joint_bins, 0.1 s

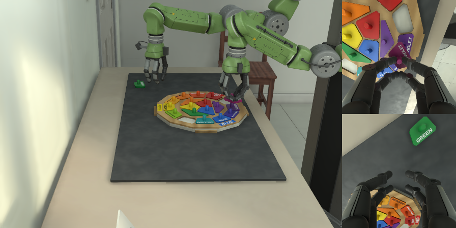R joints 16 24 63 13 137 125 -98, 605 -349 81, 0 0 -100, -79 -62 0, 27, tips 18 -21 147, 18 22 147, -18 21 147, -18 -21 147. L joints -33 -8 73 52 109 160 125, 445 -38 91, 0 0 -100, -95 30 0, 7, tips 19 12 146, 18 -11 146, -18 -5 144, -18 5 144. Torso joints 652. Base. Camera 1261 1057 632, -42 -81 -42, -89 45 2

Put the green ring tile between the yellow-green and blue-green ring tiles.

135 142 115 123 131 122 114 54 128 128 128 128 128 128 128 128 128 128 128 128 121 135 122 126 128 127 129 0 128 128 128 128 128 128 128 128 128 128 128 128 128 128 128 128
